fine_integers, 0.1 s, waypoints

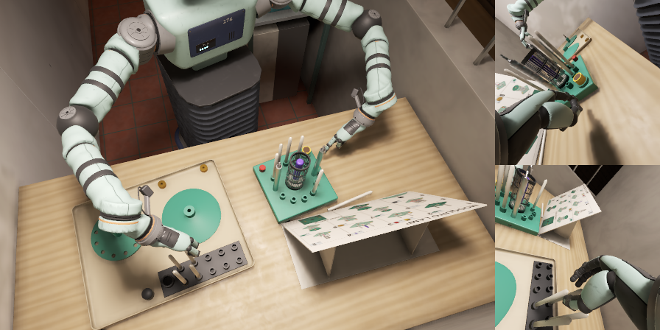R 650 -361 187, 0 0 -100, 76 65 0, 23, tips 13 21 104, 20 57 105, 6 57 105. L 546 207 48, 0 0 -100, -18 98 0, 0, tips 28 -65 79, 24 -93 102, 5 -34 54. Base. Camera 905 -325 1000, -41 22 -89, 49 87 -1
64973,-36064,18697,-13065,-28518,-26,2317,1297,2136,10442,2027,5691,10512,577,5735,10498,54569,20658,4839,2897,-31249,8,0,2773,-6549,7950,2436,-9259,10231,451,-3365,5353,0,0,0

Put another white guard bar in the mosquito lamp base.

64975,-35955,18722,-13106,-28503,23,2231,1304,2119,10444,2035,5555,10504,570,5818,10545,54571,20661,4834,2873,-31292,63,0,2772,-6542,7947,2443,-9169,10218,458,-3325,5418,23,66,-4
